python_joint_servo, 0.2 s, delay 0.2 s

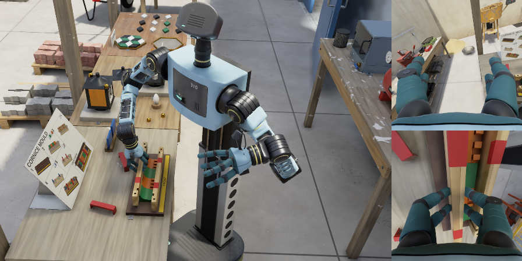R joints -4 52 -43 119 46 -77 -88, 244 -189 103, -16 16 -97, -70 68 23, 17, tips 19 -17 131, 19 16 131, -19 16 130, -19 -17 131. L joints -18 38 65 133 -76 76 -134, 387 367 579, 82 -52 -24, -57 -75 -33, 112, tips 19 66 131, 19 -66 131, -19 -66 131, -19 66 131. Torso joints 871. Base. Camera 993 926 1368, -56 -56 -62, -73 69 3
right.servo_j([-0.068, 0.901, -0.743, 2.082, 0.806, -1.352, -1.544])
right.gripper.move(0.017)
right.move_thumb(0.019, -0.017, 0.131)
right.move_index(0.019, 0.016, 0.131)
right.move_middle(-0.019, 0.016, 0.130)
right.move_ring(-0.019, -0.017, 0.131)
left.servo_j([-0.321, 0.664, 1.132, 2.328, -1.318, 1.318, -2.340])
left.gripper.move(0.112)
left.move_thumb(0.019, 0.066, 0.131)
left.move_index(0.019, -0.066, 0.131)
left.move_middle(-0.019, -0.066, 0.131)
left.move_ring(-0.019, 0.066, 0.131)
torso.move(0.871)
base.move(0.000, 0.000, 0.000)

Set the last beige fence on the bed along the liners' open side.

right.servo_j([-0.067, 0.869, -0.767, 2.012, 0.779, -1.308, -1.571])
right.gripper.move(0.002)
right.move_thumb(0.019, 0.000, 0.123)
right.move_index(0.019, -0.008, 0.119)
right.move_middle(-0.019, -0.008, 0.119)
right.move_ring(-0.019, 0.008, 0.119)
